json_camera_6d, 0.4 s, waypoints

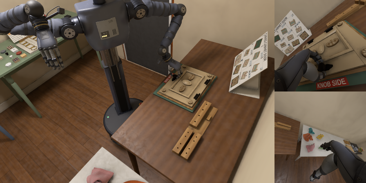R -361 -152 873, 11 68 72, 37 65 -66, 96, tips 15 -12 123, 21 106 124, 4 106 125, -13 107 122, -28 104 102. L 287 -122 1438, 12 68 72, -90 -24 37, 32, tips 16 -23 124, 24 -70 125, 6 -69 125, -9 -40 58, -22 -41 53. Base. Camera 1052, -11 -68 -72
{"right": {"position": [-0.361, -0.152, 0.873], "rotation": [0.921, -0.345, 0.181, 0.373, 0.647, -0.665], "gripper": 0.096, "thumb": [0.015, -0.012, 0.123], "index": [0.021, 0.106, 0.124], "middle": [0.004, 0.106, 0.125], "ring": [-0.013, 0.107, 0.122], "little": [-0.028, 0.104, 0.102]}, "left": {"position": [0.287, -0.122, 1.438], "rotation": [-0.427, 0.694, -0.580, -0.896, -0.239, 0.373], "gripper": 0.032, "thumb": [0.016, -0.023, 0.124], "index": [0.024, -0.070, 0.125], "middle": [0.006, -0.069, 0.125], "ring": [-0.009, -0.040, 0.058], "little": [-0.022, -0.041, 0.053]}, "base": [0.000, 0.000, 0.000]}

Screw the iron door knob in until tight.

{"right": {"position": [-0.361, -0.152, 0.873], "rotation": [0.921, -0.345, 0.181, 0.373, 0.647, -0.665], "gripper": 0.096, "thumb": [0.015, -0.012, 0.123], "index": [0.021, 0.106, 0.124], "middle": [0.004, 0.106, 0.125], "ring": [-0.013, 0.107, 0.122], "little": [-0.028, 0.104, 0.102]}, "left": {"position": [0.285, -0.122, 1.439], "rotation": [0.149, 0.714, -0.684, -0.981, 0.194, -0.011], "gripper": 0.012, "thumb": [0.015, -0.028, 0.124], "index": [0.023, -0.067, 0.125], "middle": [0.006, -0.066, 0.125], "ring": [-0.010, -0.040, 0.066], "little": [-0.021, -0.039, 0.060]}, "base": [0.000, 0.000, 0.000]}
